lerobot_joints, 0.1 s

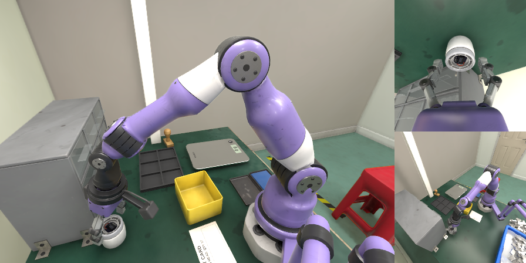R joints -32 29 101 5 38 15, 338 184 55, 22 5 -97, -23 97 0, 65. Camera 43 320 434, 41 -78 -48, -88 -47 0
{"j1.pos": -31.6, "j2.pos": 28.6, "j3.pos": 101.2, "j4.pos": 5.4, "j5.pos": 37.6, "j6.pos": 14.9, "grip.pos": 79}

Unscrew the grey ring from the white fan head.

{"j1.pos": -35.9, "j2.pos": 31.3, "j3.pos": 97.0, "j4.pos": 13.5, "j5.pos": 42.2, "j6.pos": 39.0, "grip.pos": 79}
